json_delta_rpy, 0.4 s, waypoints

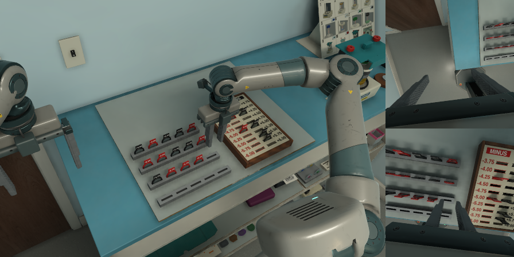R 548 -189 100, 0 -1 -100, -1 -100 1, 36. L 502 318 328, 0 0 -100, 0 -100 0, 128. Base. Camera 21 271 917, 55 -38 -74, -52 -85 5

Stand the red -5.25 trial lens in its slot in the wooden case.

{"right": {"position": {"x": -9.6, "y": 64.6, "z": -8.0}, "rotation": {"roll": 0.3, "pitch": 0.0, "yaw": 0.6}}, "left": {"position": {"x": -0.1, "y": 0.6, "z": 0.1}, "rotation": {"roll": 0.0, "pitch": -0.1, "yaw": 0.0}}, "base": {"forward": -0.4, "left": 0.1, "turn_left": 0.0}}
